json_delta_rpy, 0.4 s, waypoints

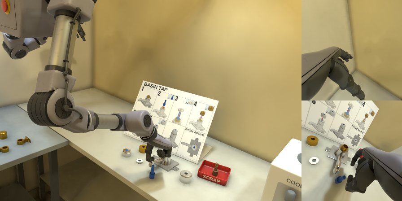R 283 -390 83, 0 -2 -100, 97 -25 1, 16, tips 15 25 109, 23 68 109, 5 43 74, -11 40 66, -27 38 59. L 536 447 426, 46 -18 -87, -52 -85 -10, 96, tips 15 12 123, 26 -105 124, 5 -106 125, -16 -106 122, -40 -102 103. Base. Camera -436 -921 671, 72 59 -36, 66 -75 8

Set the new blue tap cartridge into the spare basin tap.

{"right": {"position": {"x": -10.5, "y": 8.4, "z": -0.8}, "rotation": {"roll": 1.2, "pitch": 0.1, "yaw": -1.5}, "thumb": {"thumb_x": -0.1, "thumb_y": -0.1, "thumb_z": 0.2}, "index": {"index_x": -0.1, "index_y": 0.1, "index_z": 0.0}, "middle": {"middle_x": 0.0, "middle_y": -0.1, "middle_z": -0.5}, "ring": {"ring_x": -0.2, "ring_y": -0.2, "ring_z": -0.5}, "little": {"little_x": -0.2, "little_y": -0.4, "little_z": -0.3}}, "left": {"position": {"x": 0.4, "y": -0.2, "z": 0.1}}, "base": {"forward": -0.1, "left": -0.1, "turn_left": 0.0}}
